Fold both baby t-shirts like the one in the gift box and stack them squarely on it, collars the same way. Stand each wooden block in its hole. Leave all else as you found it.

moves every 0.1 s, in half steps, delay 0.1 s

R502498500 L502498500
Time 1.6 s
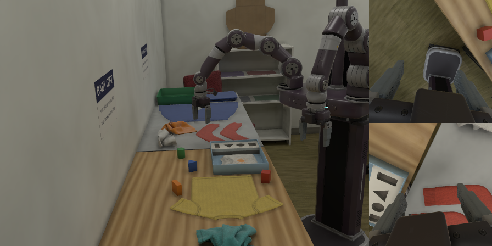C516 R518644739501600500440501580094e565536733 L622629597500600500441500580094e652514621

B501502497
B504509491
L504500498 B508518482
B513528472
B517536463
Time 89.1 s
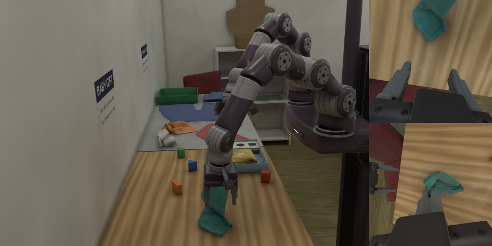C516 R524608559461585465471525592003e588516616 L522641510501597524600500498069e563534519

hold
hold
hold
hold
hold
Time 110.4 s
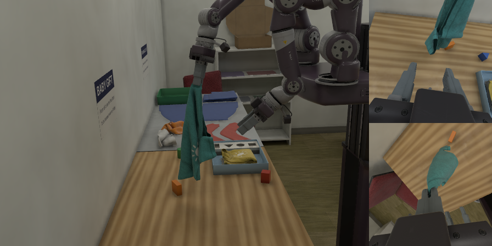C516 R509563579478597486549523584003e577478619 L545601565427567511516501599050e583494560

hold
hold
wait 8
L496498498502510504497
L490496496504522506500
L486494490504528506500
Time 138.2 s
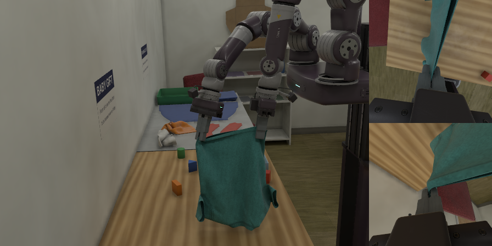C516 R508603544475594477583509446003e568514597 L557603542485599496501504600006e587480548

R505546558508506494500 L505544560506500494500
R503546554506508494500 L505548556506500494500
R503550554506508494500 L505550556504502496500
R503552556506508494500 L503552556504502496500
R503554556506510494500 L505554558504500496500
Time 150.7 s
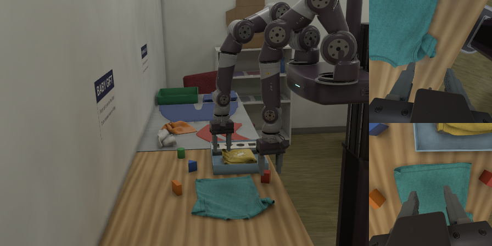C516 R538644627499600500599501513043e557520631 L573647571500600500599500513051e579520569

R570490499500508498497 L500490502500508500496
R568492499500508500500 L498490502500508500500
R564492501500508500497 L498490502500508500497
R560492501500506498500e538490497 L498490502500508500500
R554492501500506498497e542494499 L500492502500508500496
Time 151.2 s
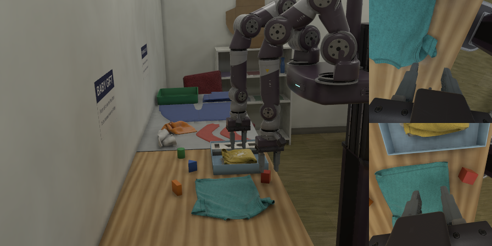C516 R555642627500600500600500506037e565516630 L572645572500600500600500506044e579518569

R544494499500508500500 L500494502500508500500
R534494499500508500500e530496500 L500494502500506500500e456492521
R520498500 L500496500500504500500e456496519
L500500500
hold
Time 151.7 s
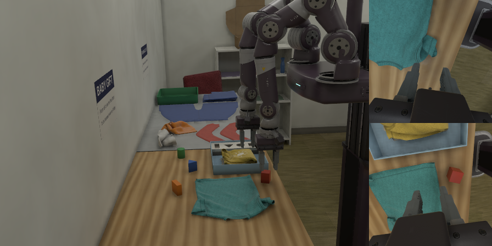C516 R562642627500600500600500501034e571515630 L572644572500600500600500501040e573517572

hold
hold
hold
hold
L502498502
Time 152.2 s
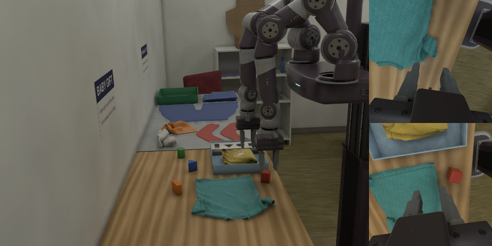C516 R562641627500600500600500501034e571515630 L572644572500600501600500501040e573517572

hold
hold
hold
R502502500 L502504500
R502514500e506516502 L502514500e500516500
R502530500e506532502 L502530500e500530500
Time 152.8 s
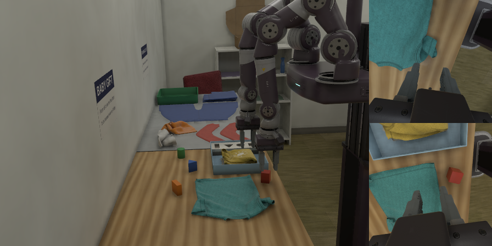C516 R562643627500600500600500501034e571516630 L572645572500600501600500501040e573518572

R502542500e502544500 L502544500e500544500
R502552500e498554500 L502552500e498554502
R502554500e498554500 L502554500e498554502
R502548500e498548500 L502548500e500548500
R502540500e500542500 L502540500e502542500
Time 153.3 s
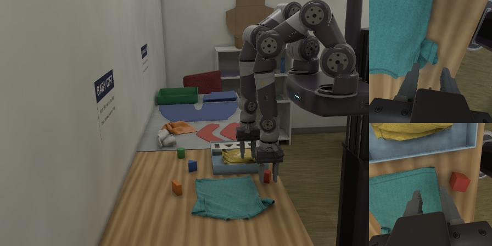C516 R562656627500600500600500501034e571530630 L572659572500600500600500501040e573531572

R502538500e500540500 L502538500e500540500
R502538500e500540500 L502538500e500540500
R502532500e502534500 L502532500e502536498
R502518500e504522502 L502518500e504520498
hold
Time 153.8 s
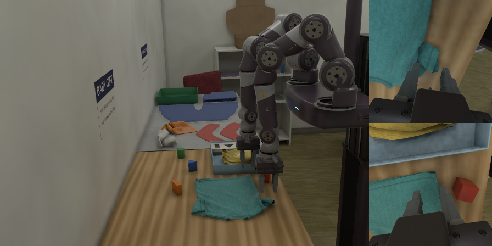C516 R562665627500600500600500501034e572538630 L572668572500600501600500501040e574540572

hold
hold
hold
R502508504500502500497 L506504496498502500495
R506516506500504500496 L514510492498502500489
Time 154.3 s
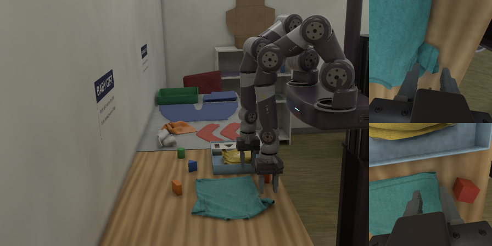C516 R562666628500600500600500501031e571539630 L573668572500600500600500501036e574541572

R508522508 L520516490500502500500
R508526510500502502500 L522518490500504500495
R506528508500504502500 L520518490
R506526506 L516518492500502500500
R504526504500502500500 L508522496500502500500
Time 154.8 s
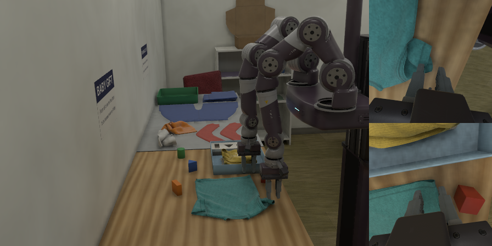C516 R564673630500600500600500498030e570546631 L577673570500600500600500498024e574546571

R502526502500500500497 L504524498
R502526500 L502524500
R502524500 L502524500
R502518498 L502520500
R500512500 L500512500
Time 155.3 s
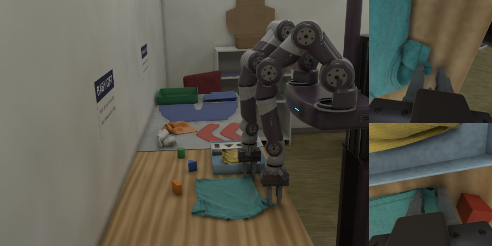C516 R564680630500600500600500498027e569553631 L577679569500600500600500498024e573552571

R502506500 L502508500
R502504500500500500495e532510509 L502508500500500500496
R500504500
R502504500500500498495 L502506500498500498495
R500504500 L500506500
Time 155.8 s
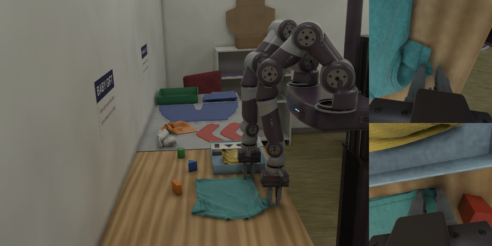C516 R563680630499600500600501498017e573553632 L577679570499600500600501498016e573552572

R498504500500500498495 L500506498500500498496
R494504500 L498506500500500498500
R494504500500500500494e488504498 L498506500500500498494
R490504500500500500494 L494508500500500498494
R490504502 L494508498498500498495
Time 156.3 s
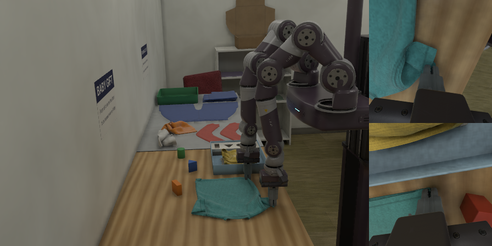C516 R562680630500600500600500498003e571553632 L576679570500600500600500498002e572552571

hold
R496504500
hold
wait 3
L500498500
L502490498
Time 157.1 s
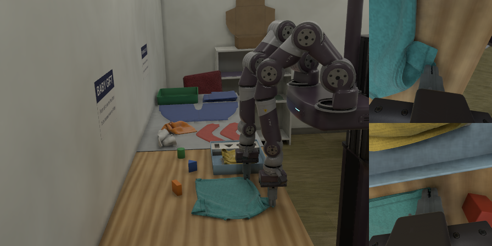C516 R561680630500600500600500498003e571553632 L576679569500600500600500498001e572552571

L506484498e494486504
L510480498
L514484498
L516492496
L516494496
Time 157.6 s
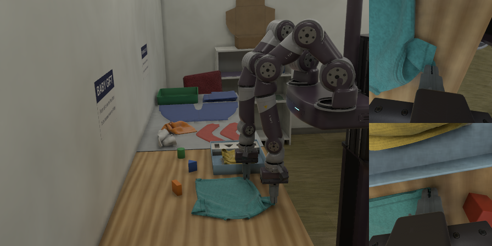C516 R561680630500600500600500498003e570553632 L578675569500600499600500498001e572548572

L518496494
L518498494
L514498496
L508498498
hold
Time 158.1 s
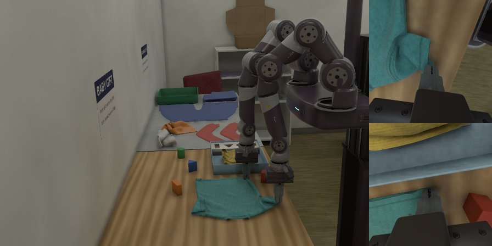C516 R561680630500600500600500498003e570553632 L581675568500600499600500498001e573548571

hold
hold
hold
hold
L500500500
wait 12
R500502500500500498500 L500494500500500498500
R500498500502500496500 L500486500
R498494500502500496500 L498482500500500498500
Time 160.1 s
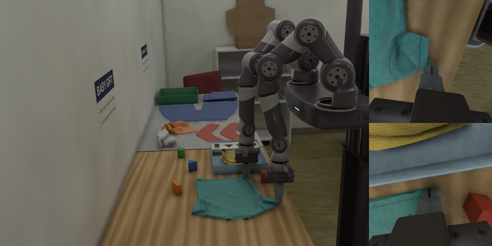C516 R561680630501600500600499498003e570553632 L581674567501600499600499498001e573547571

R500492500502500496500 L496480500500500498500
R498488500502500494500 L494480500498500496500
R498488500502498494500 L490478500498500496500
R496488500502498494500 L484478500498500496500
R494488500502500492500 L480478498498500496500
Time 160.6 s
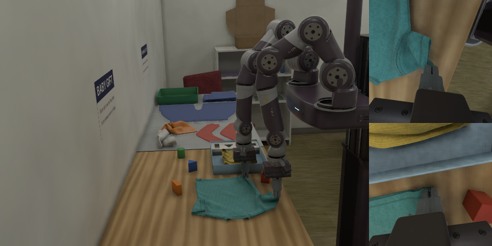C516 R560677630506600502600494499003e569551632 L578668568504600498600496498001e572541570

R492486500502500492500 L476478498500498496500
R490486498502498492500 L470478498500498496500
R488488498502498492500 L464480499498500496500
R488490500502498490500 L460482501498500494500
R486490500502498490500 L456486501498500494500
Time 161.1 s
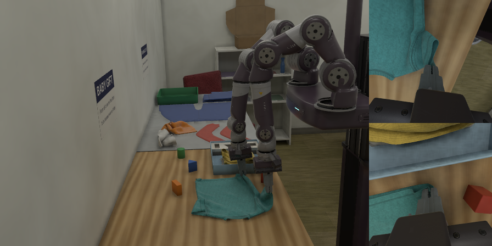C516 R557674630514599504599486500003e567550632 L569663567508600498600492499001e567536568

R484492500502498492500 L454488499498498494500
R484494500502500492500 L454492499
R484494500502500490500 L450496501500500496500
R484494500502498490500 L448498501500500496500
R484498500502498492500 L448502499498500496500
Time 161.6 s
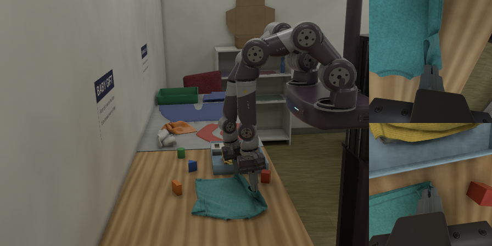C516 R552672629523597506597477501003e563552632 L556661567513599497599487500001e558535566

R484500500502498492500 L448506497498500496500
R484500498502498492500 L450510499500498496500
R484502498502500492500 L454514499500498496500
R488504500502500490500e448504491 L460516499500500496500
R490506500502498492500 L464518499498500496500
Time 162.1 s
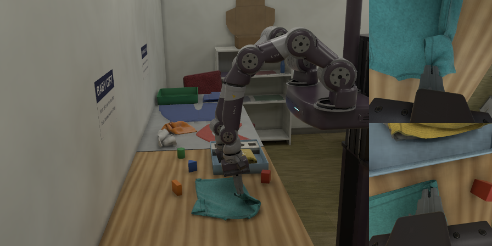C516 R547673629531595508595469501003e557555631 L543665566517598497598483500001e553541565

R492506500502498492500 L466520501498500496500
R490504500500498494500 L474520500500500496500
R492506500500500492500 L480520500500498496500
R494506500502500494500 L484522500
R496508500502498494500 L486522500500500498500
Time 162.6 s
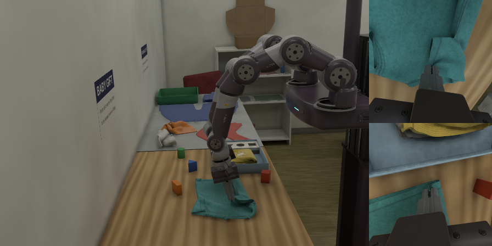C516 R545675629538592509592462502003e553560631 L536671566522598496598479501001e550550564

R498506500500498494500 L490520500500500498500
R500506500500500494500 L494518500500500498500
R500504500502500496500 L498516500500500498500e470514502
R500504500502500496500 L500514500e450500507
L502508500
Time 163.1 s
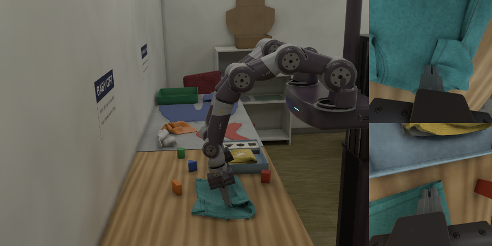C516 R544677629542590510590457502003e553564631 L534676566524597496597476501001e544554565

L502502500500500500500
hold
hold
hold
hold
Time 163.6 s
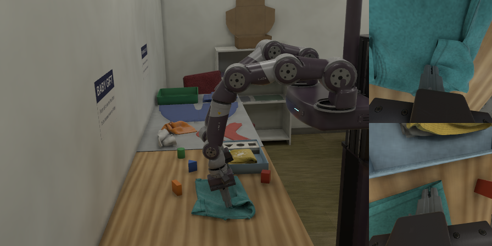C516 R544677629543590510590457502003e552565631 L534676566524597496597476501001e543555565

L498498500
R500500500 L500496500
hold
hold
hold
L496498500
